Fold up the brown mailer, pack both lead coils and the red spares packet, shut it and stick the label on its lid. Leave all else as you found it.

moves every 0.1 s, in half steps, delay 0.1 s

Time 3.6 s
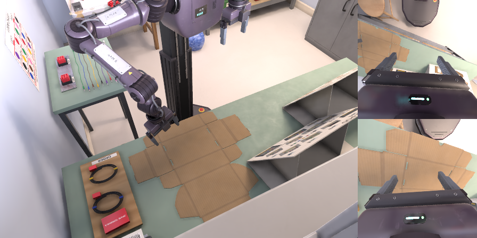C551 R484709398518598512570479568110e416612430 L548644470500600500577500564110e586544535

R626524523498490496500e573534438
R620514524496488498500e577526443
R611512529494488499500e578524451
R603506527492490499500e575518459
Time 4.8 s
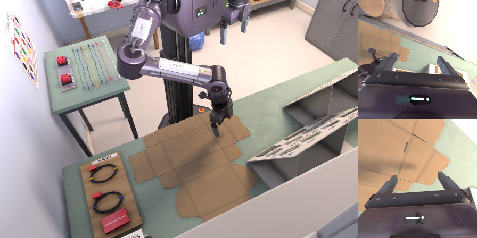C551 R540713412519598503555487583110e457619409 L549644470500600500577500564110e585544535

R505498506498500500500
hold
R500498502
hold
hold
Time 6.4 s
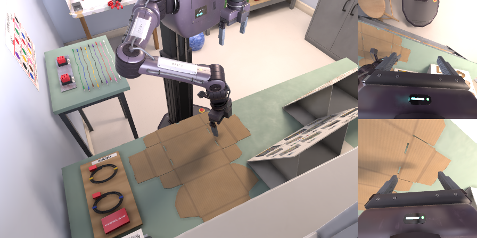C551 R533713410518598501559488580110e447619410 L545644467500600500580500560110e583544528

B499483442
B499482434
R498498502 B498481430
B498480429
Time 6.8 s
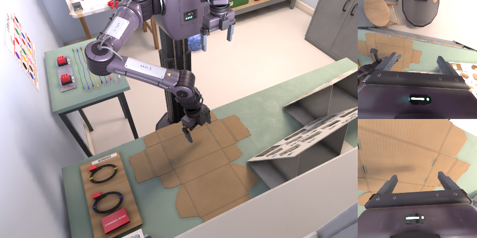C551 R502713401518598498573488567110e418619419 L525644456500600500590500544110e574544507

B499481430
B499482433
B499484440
B499486449
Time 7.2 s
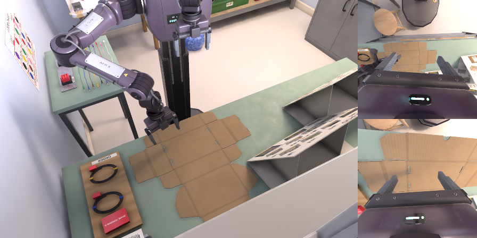C551 R468713400518598494586488550110e390619435 L501644448500600500597500524110e561544489

B499489460
B499492473
B500496487
hold
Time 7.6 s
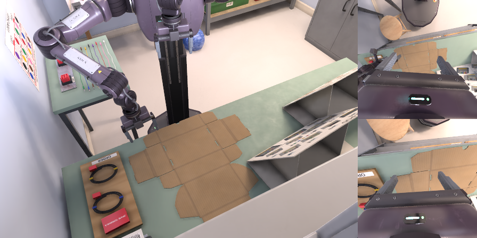C551 R449713402517598492591488540110e378619443 L487644447500600500599500513110e554544482

hold
hold
hold
hold
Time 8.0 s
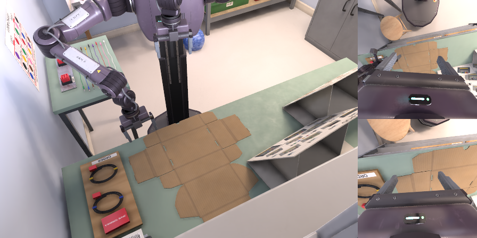C551 R450713402517598492591488540110e379619443 L489644446500600500599500513110e554544481

hold
R502498502 L502500502500498500500
L504500502500496502500
L504500502500492502500
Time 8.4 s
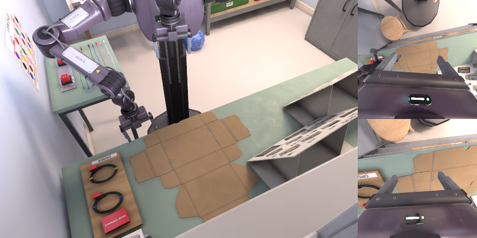C551 R450713402517598492591488540110e379619443 L488644446500600500599500514110e554544481

L502502500500488502500
L500502500498486502500
L498502500498482504500
L498504498500476504500
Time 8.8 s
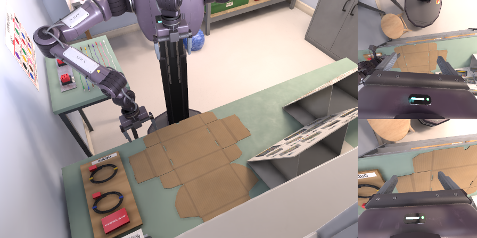C551 R450713402517598492591488540110e379619443 L488644446498600500597502526110e555545480

L500504496501472506500
L500504496501470506500
L500506496503466506500
L497508494503462506500
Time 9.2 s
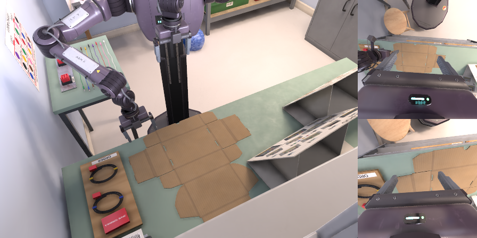C551 R450713402517598492591488540110e379619443 L487646444494600500588506548110e558548476

L497508494503460508500
L497508494503456508500
L499510494503452508500
L501510492505448510500
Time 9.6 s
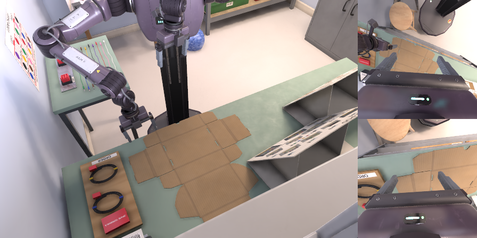C551 R450713402517598492591488540110e379619443 L486648442488599499566508575110e562551472

L501510492507446509500e519520484
L501512490507442509500
L501514490509440509500
L501514490511438509500
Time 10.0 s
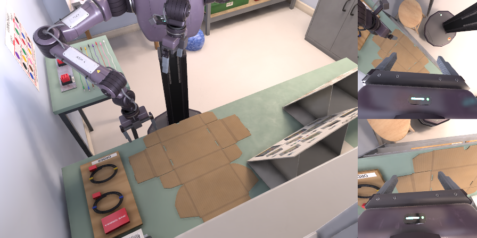C551 R450713402517598492591488540110e379619443 L486651440482598498532507594110e567556468

L503514488511434509500
L505516488511430511500
L505518490513430511500
L507520489515428511500
